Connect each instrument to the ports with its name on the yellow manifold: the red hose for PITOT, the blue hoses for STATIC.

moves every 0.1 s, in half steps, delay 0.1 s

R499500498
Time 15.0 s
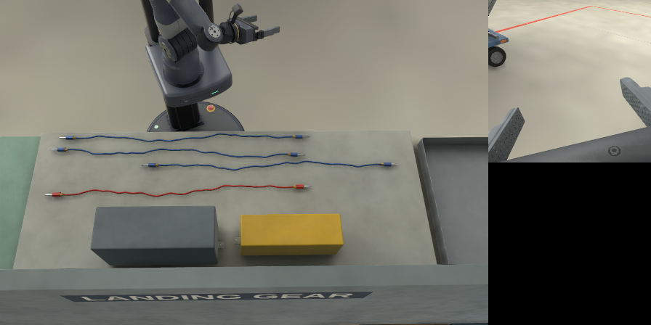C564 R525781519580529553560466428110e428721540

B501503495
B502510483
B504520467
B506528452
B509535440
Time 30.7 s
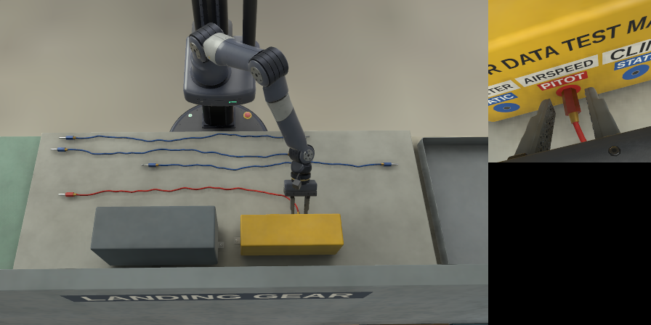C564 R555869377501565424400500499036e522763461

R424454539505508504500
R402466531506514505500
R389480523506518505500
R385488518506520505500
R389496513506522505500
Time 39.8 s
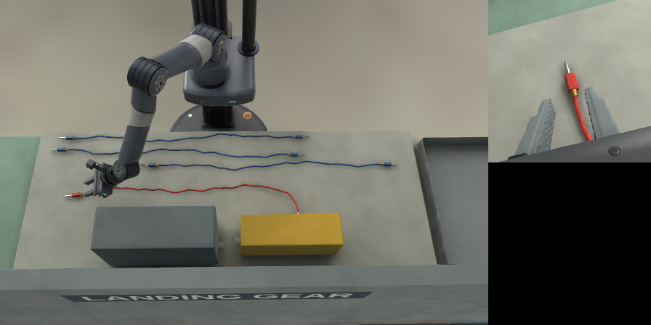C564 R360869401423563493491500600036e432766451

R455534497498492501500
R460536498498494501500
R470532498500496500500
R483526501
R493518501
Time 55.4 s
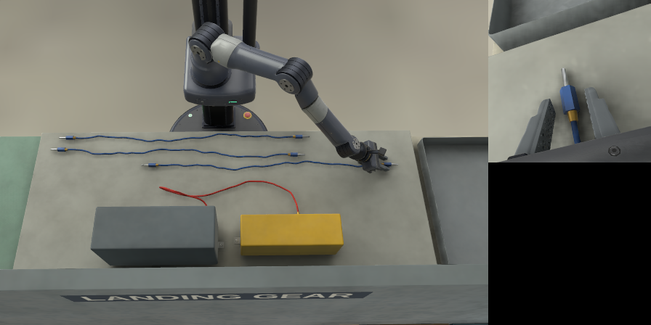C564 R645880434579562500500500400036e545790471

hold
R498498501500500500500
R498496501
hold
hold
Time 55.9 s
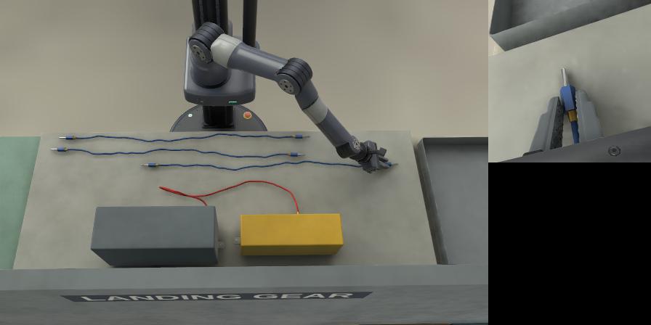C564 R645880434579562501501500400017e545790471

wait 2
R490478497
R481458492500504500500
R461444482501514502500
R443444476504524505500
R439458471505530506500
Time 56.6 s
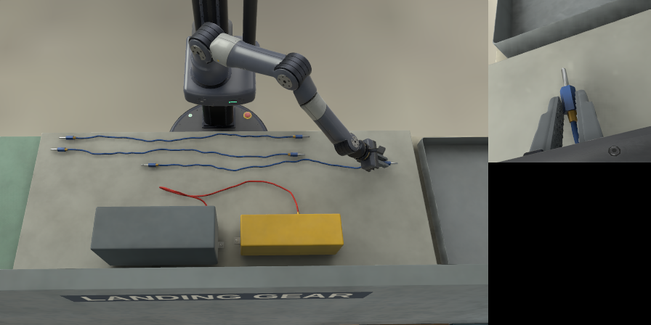C564 R642875432579562499498501400016e543781471

R442474471505534506500
R444484473505538506500
R444486473503538508500
R444490473502538506500
R442492471502538506500
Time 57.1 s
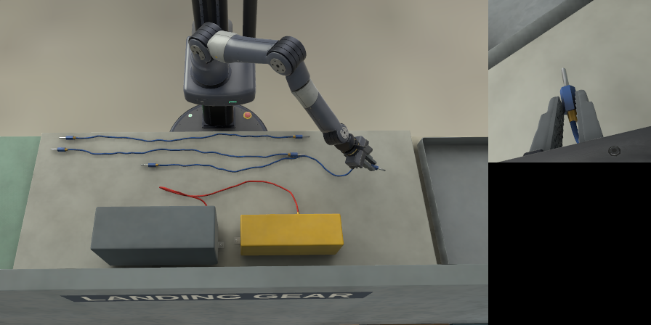C564 R626866423571566476464504407016e537766473

R441494473501538504500
R441494473501538504500
R440498475500536503500
R442498474498536504500
R440498475498536504500
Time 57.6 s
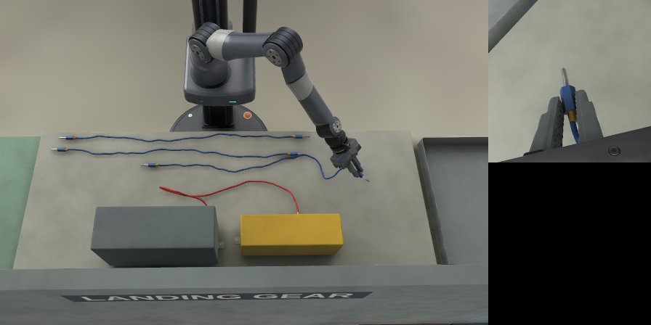C564 R611864415556569455434504425016e533759475

R440500475497536502500
R441500473496536501500
R445498472496536501500
R445500472496536501500
R445502472494536502500
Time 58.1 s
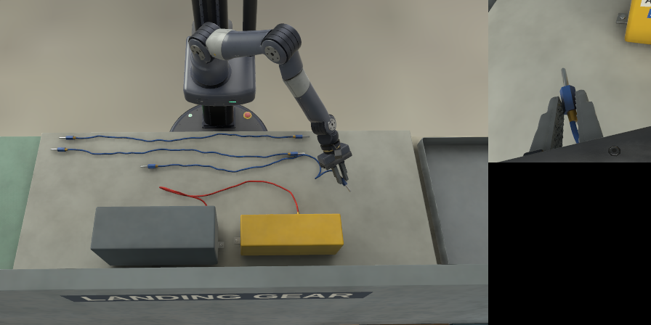C564 R595864408536569437413501451016e532757476

R447502471494536502500
R450502468493536501500
R452506464493534501500
R451512460493532501500
R460518455493526498500
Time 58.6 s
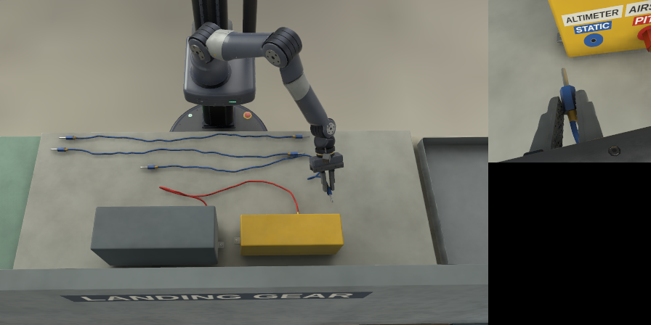C564 R583865400515566426402499479016e533760474

R471522457495520496500
R483520462496512498500
R494514476
R497506490499502498500
hold
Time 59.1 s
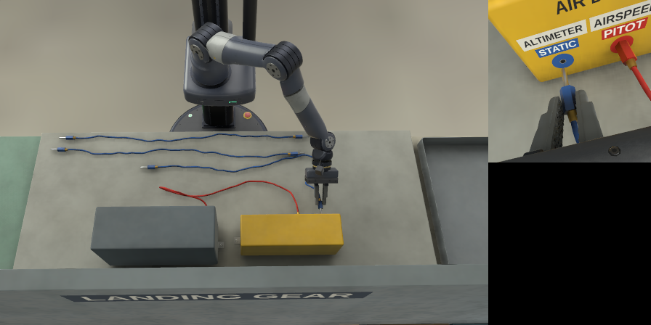C564 R575871388501562422400499498016e534768468

hold
hold
hold
hold
R501496504
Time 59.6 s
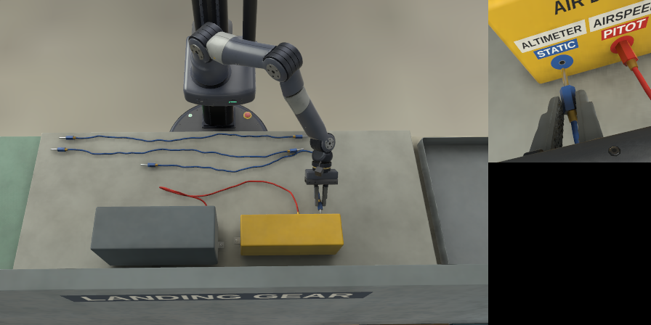C564 R575871387501562422400500499016e534769468

hold
hold
hold
hold
R498502497
R498504494
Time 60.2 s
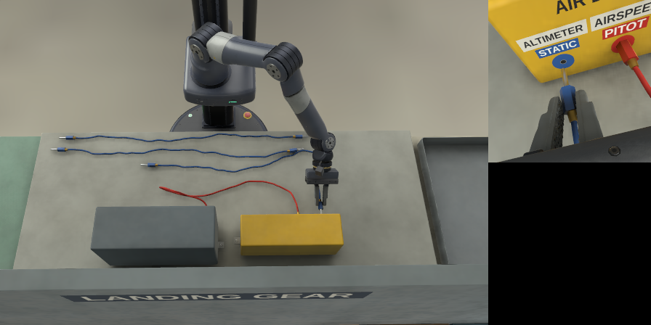C564 R575871388501562422400500499016e534769468

R497506492
R497504492500502500500
R497502492
R499500493
R500498490
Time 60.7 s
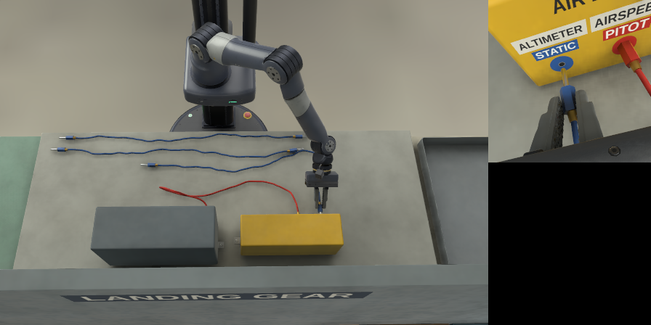C564 R575873385500562422400500500016e535771467

R497498487
R496498482
R498498478
R498498474
R499498473
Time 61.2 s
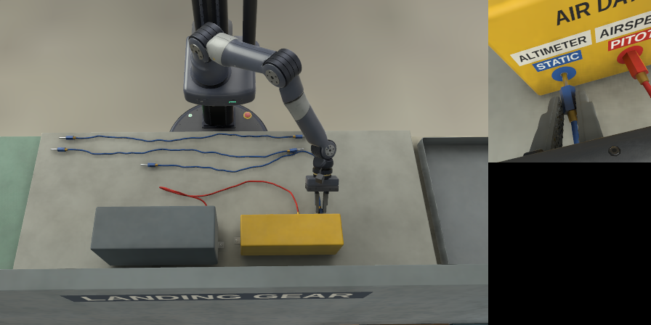C564 R575873381500562422400500500016e534773465

R499498466
R499496466
R500498457
R500498454
R500498452
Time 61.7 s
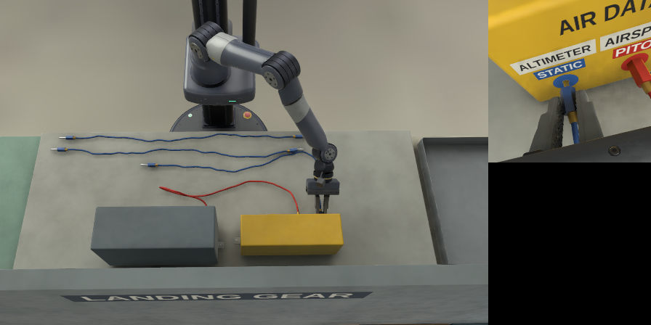C564 R575873378500564423400499500017e533775463

R499496450
R500496454
R499496460
R500496464
hold
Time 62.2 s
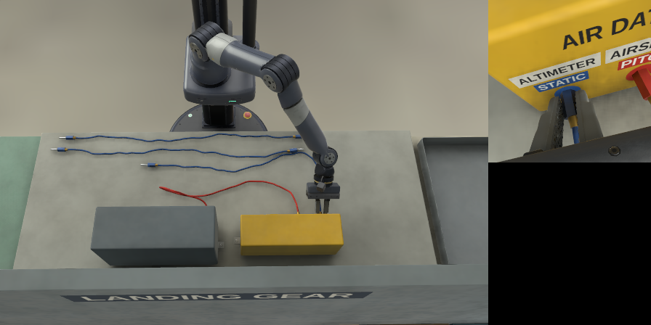C564 R575873375500564424400499500016e533776462

hold
hold
R499496473
R498496484
R498496494
R497496502
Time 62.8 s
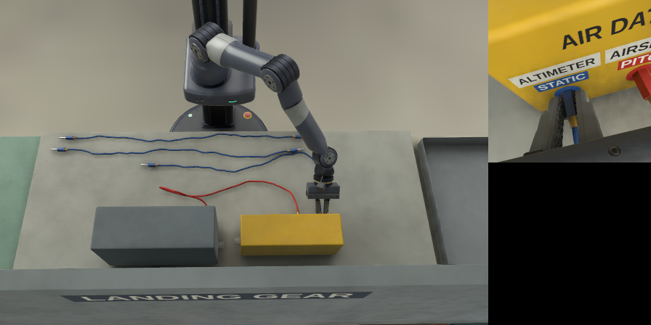C564 R575873375500564423400500499016e533776462

R497496502
R497496502
hold
hold
R497496502497500500520
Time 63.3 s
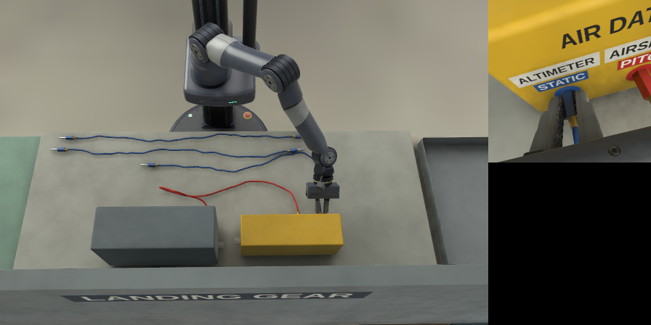C564 R575873375501563422400500499016e533775462

hold
hold
R500498503
hold
hold
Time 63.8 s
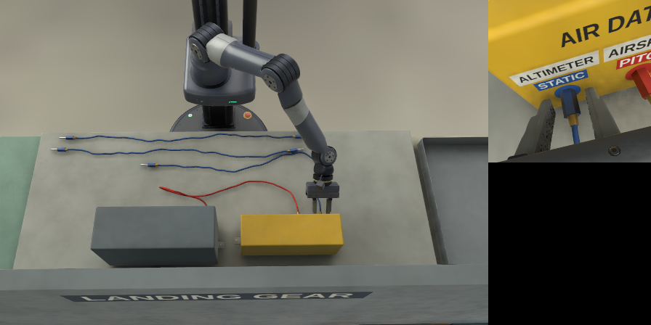C564 R575873375501562422400500499036e533775462

R498490507
R496476518500498500500
R486460534501498502500
R467448549504500505500
R443450554506504505500
R421462551508510504500
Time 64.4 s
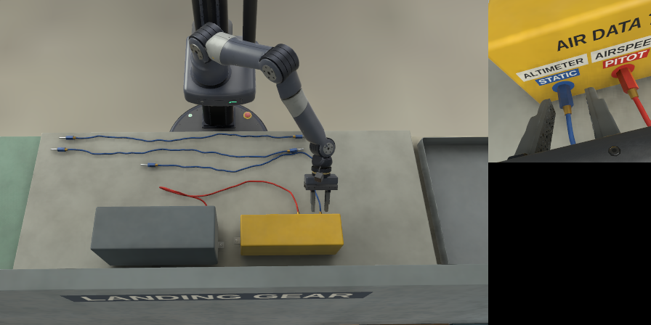C564 R572865382500563422400499498036e531765467

R404474547510518503500
R396486543508524501500
R391494539507528499500
R390498535507530499500
R386500533506532501500
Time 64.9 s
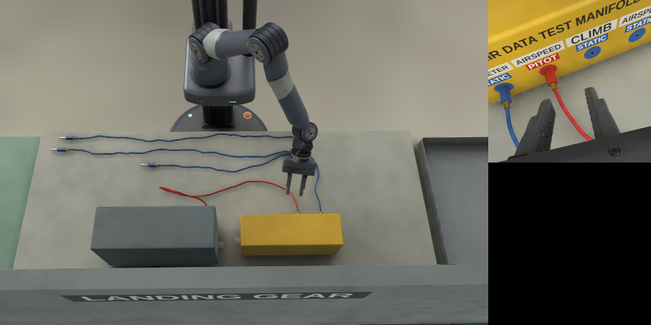C564 R547859394487569428401497515036e521750471

R391502532504532499500
R387502534504534499500
R389502533503534500500
R389502533501534502500
R390502535501536502500
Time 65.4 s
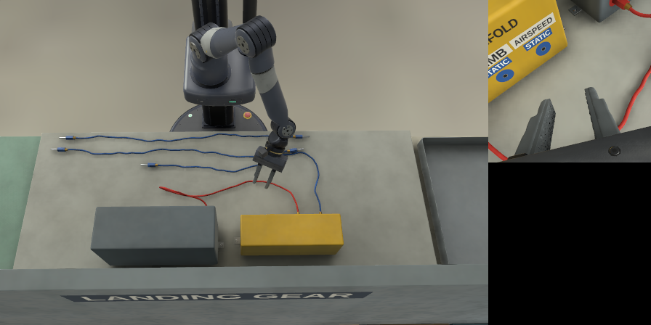C564 R517860403468572438410497543036e512744471

R392502534500536500500
R393500532500536500500
R395500534498538501500
R402500533498538501500
R403502532498536501500
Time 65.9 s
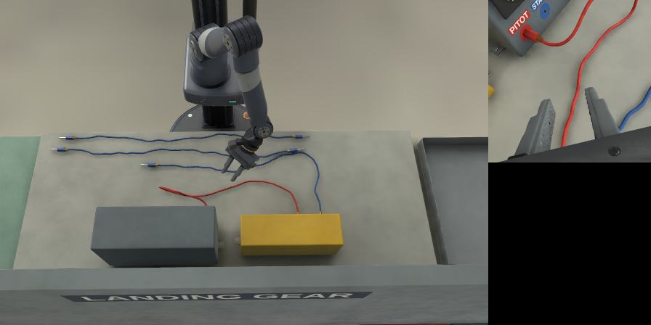C564 R488861412449572453430496571036e502741468

R405502531497536502500
R409502530496536501500
R414502529496536501500
R414504529495536504500
R415506531495536504500
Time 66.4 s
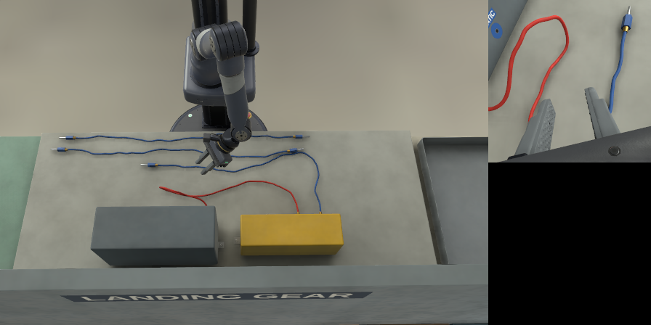C564 R465862419436571469455498589036e492741464

R413508532495536504500
R413512532497536502500
R417516529498534501500
R427516526500528503500
R442516523501520502500
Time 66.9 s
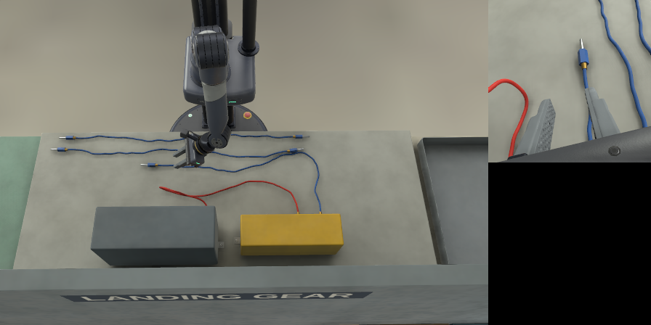C564 R439865428427568492491501600036e479744457

R459512516501514502500
R477508510501508502500
hold
R498500501
hold
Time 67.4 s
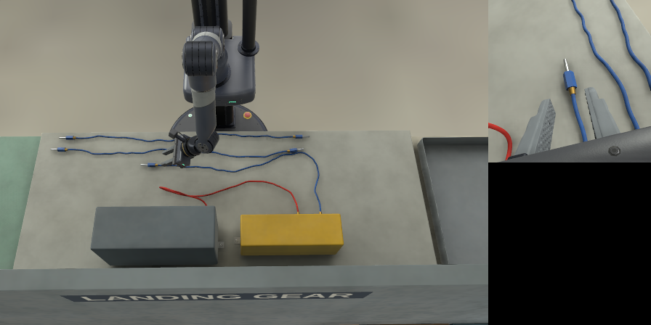C564 R430868432426567502502500600036e473748454

hold
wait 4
R486510501
R471520502499500498500
R458530502
R453538501
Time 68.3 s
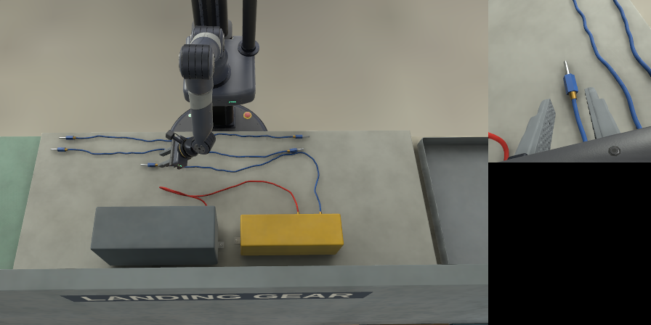C564 R426871431426567502502500600036e471749452

R460540501502498499500
R470536501
R481528502
R490520503
R496510501
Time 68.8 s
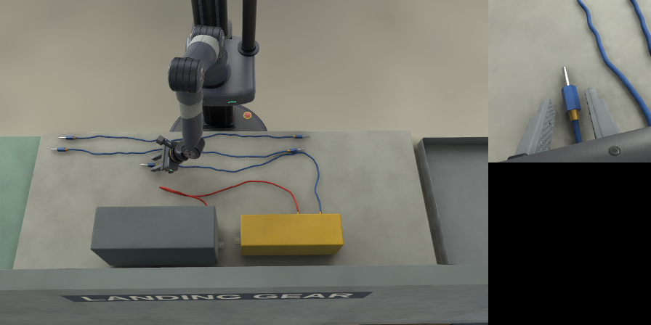C564 R417881432427568502502499600036e463757446

hold
hold
R501500502499500498464
hold
R500500503500500500500
hold
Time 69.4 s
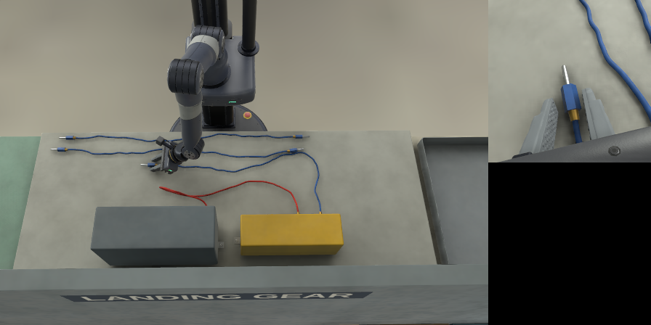C564 R417881431427568501501500600026e462758446

hold
hold
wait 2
R502484496496500501500
R504468489494498499500
R506458482496494495500
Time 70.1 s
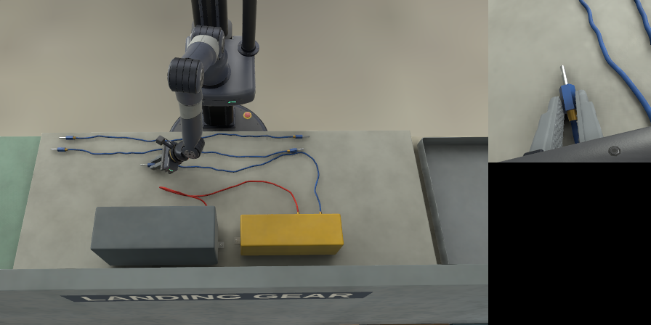C564 R417880431427568500501501600016e462758446

R508456478497488490500
R511464479502482483500
R512474480507478479500
R512482480508474478500
R512486480507472479500
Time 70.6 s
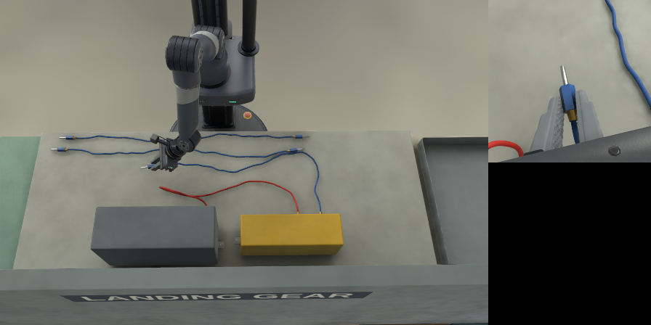C564 R420870425437577491486501599016e462746456

R511486479505470481500
R513488477504470482500
R513490477502470483500
R514492476499468486500
R513494475497466487500
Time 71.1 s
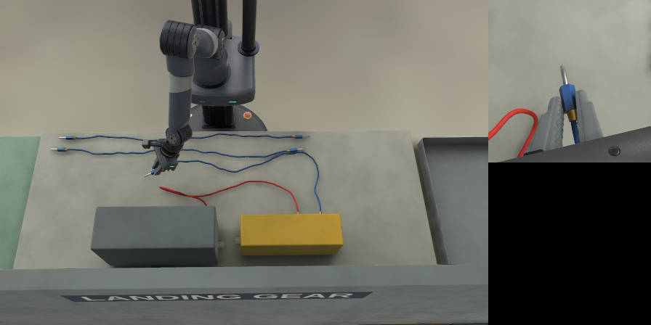C564 R424867418455587479459501591016e458739464

R513494475497466490500
R513494475495466491500
R515496473497466492500
R513498475495466494500
R513498475492466496500
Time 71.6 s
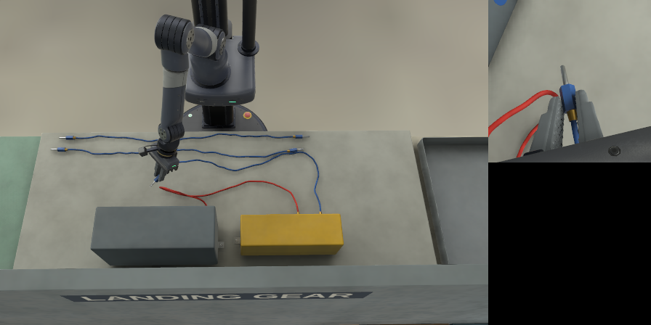C564 R427866411472589464433508573016e455738467

R513498475490466497500
R513500475490466500500
R512500476490466500500
R512500473488466504500
R509500473486468505500
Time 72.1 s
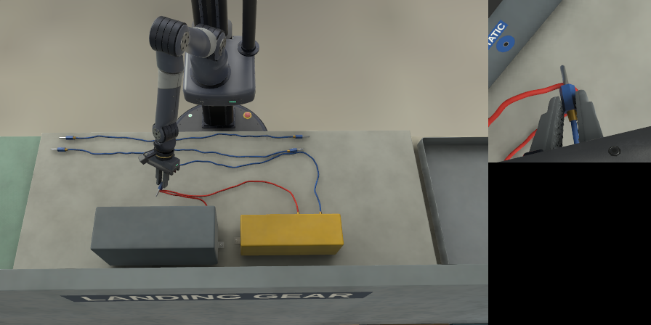C564 R431866404486585450413514547016e452739466

R509502473483468508500
R509502475485470509500
R508502474484470512500
R508504474484470512500
R506506472483472514500
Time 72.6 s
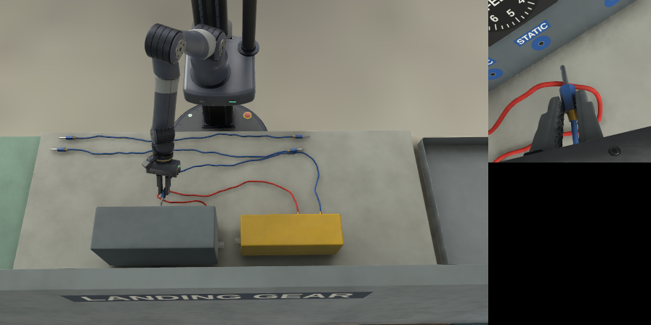C564 R433867396495577436402509518016e448743463

R507512467483474514500
R506516462485478514500
R504518466491486507500
R502514476495494504500
R500508487498498501500
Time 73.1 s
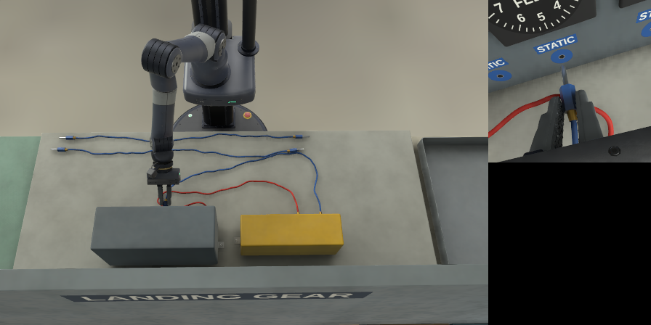C564 R434871387501568427400500499016e445751456

hold
hold
hold
R498502501
R498506497
R498506494
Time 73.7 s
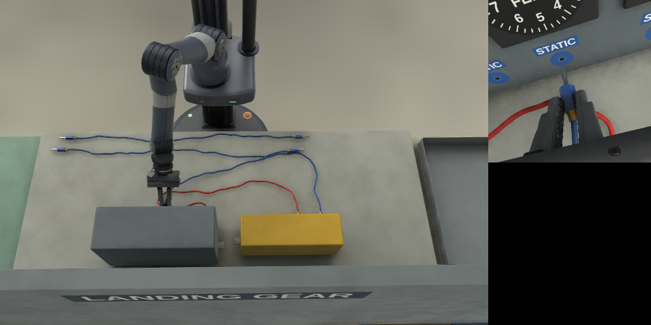C564 R434872385501568427400500499016e445753455

R499504493
R501500494
R501500494
R499498493
R500498487
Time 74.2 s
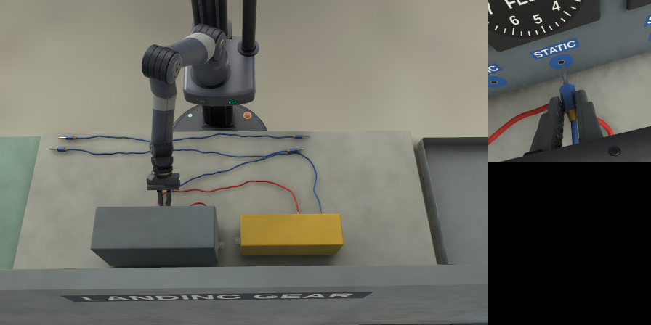C564 R434873383501568427400500499016e445754454

R500498480
R500500477498498501500
R500500474
R500498474
R499498470
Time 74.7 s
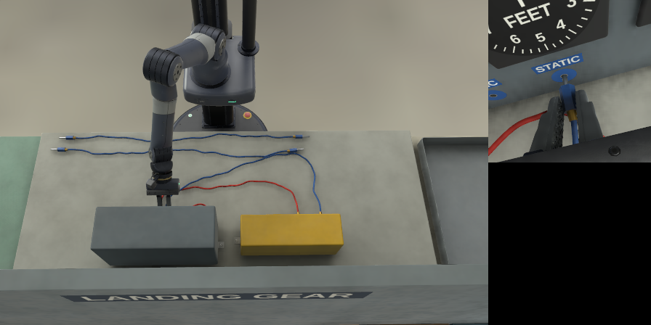C564 R434873378501568426400500498016e445756452

R500498467
R499498463
R499498460
R499498463
R499498463
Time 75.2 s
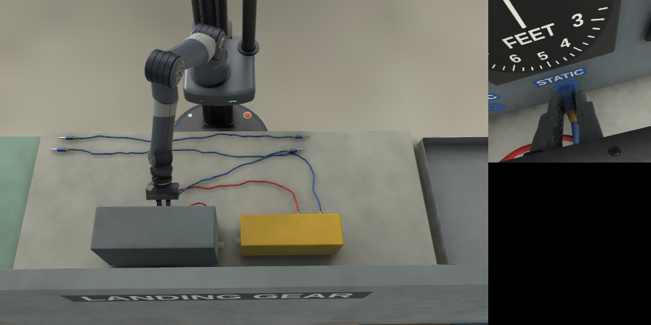C564 R434873374501569428400500498017e446757451

R499498460
R500498457
hold
hold
R499498466
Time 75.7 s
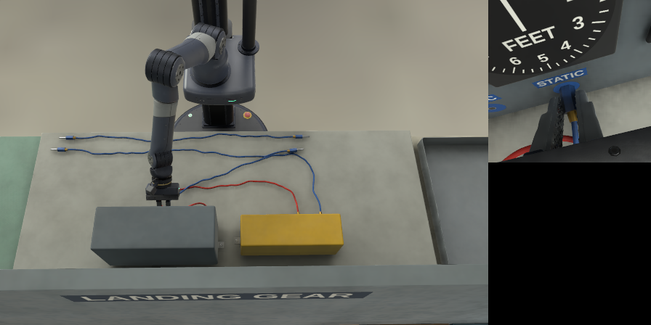C564 R434873374501570429400500499016e447757451

R499498473
R499498483
R500498490
R499496498
R498496504
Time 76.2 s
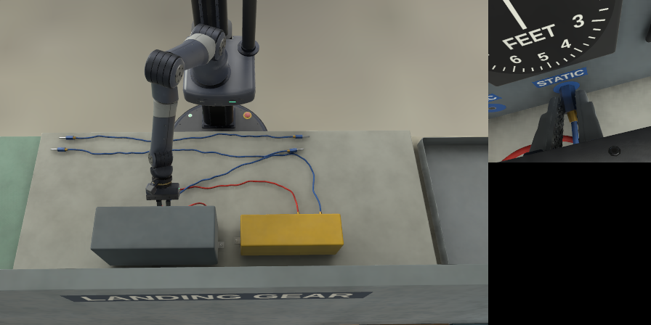C564 R434873374501569428400500499016e446757451

R499496506
hold
hold
R499498506499500498520
hold
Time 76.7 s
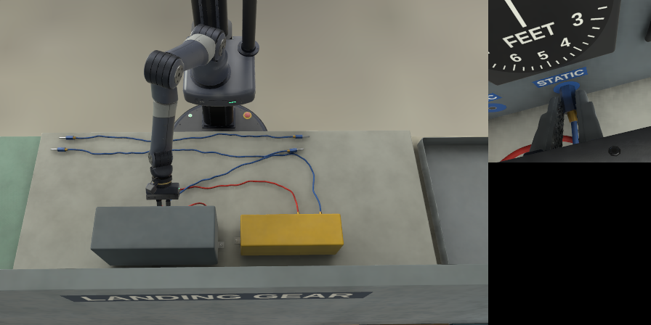C564 R434873374501568426400500498016e446757451

hold
hold
hold
hold
R500488510
R497472522500502500500
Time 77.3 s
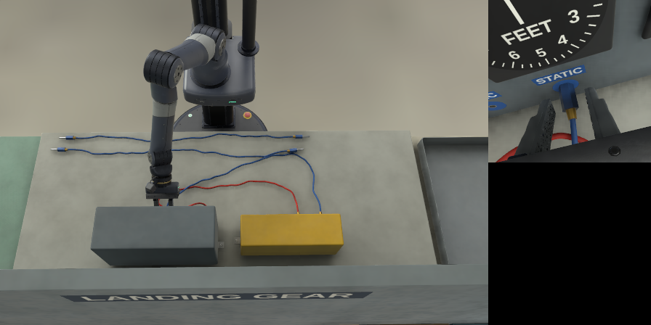C564 R434873375502567426400500498036e446757451

R484456541502508499500
R462448562506516498500
R444454571509522495500
R433468570512530493500
R429484562514534492500
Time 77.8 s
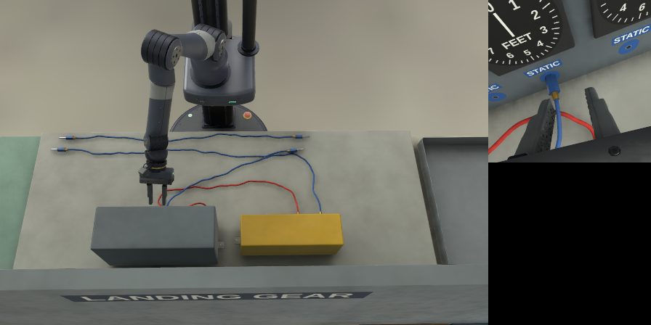C564 R428863385496569428400502507036e445745462

R432492556515534493500
R432498553516536495500
R430500550513538497500
R430502547512538499500
R433502547510536500500
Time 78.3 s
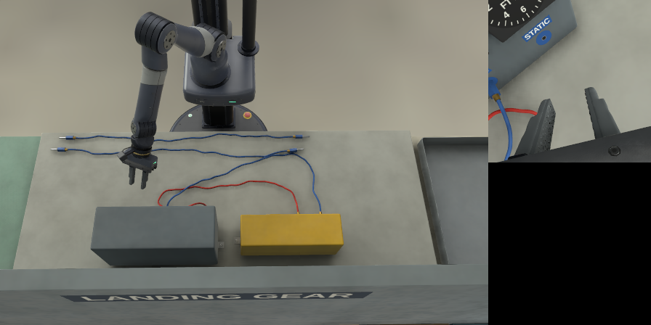C564 R407860403478579443409505542036e441740470

R432502546508536501500
R432502546507538502500
R433502544506536505500
R433502544503536508500
R433502544502536509500
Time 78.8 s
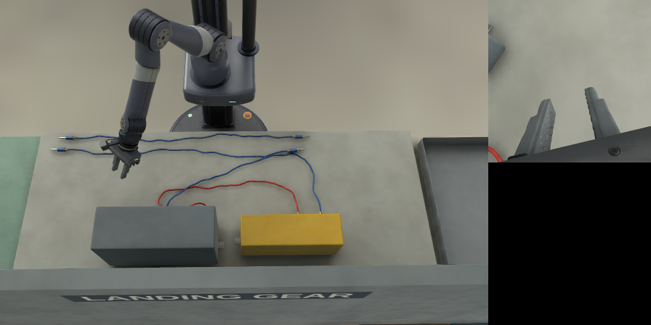C564 R389861415461583460429500570036e437740473

R435500543502536509500
R436500542500536510500
R438502544499536511500
R438504544497534512500
R436502542495532514500
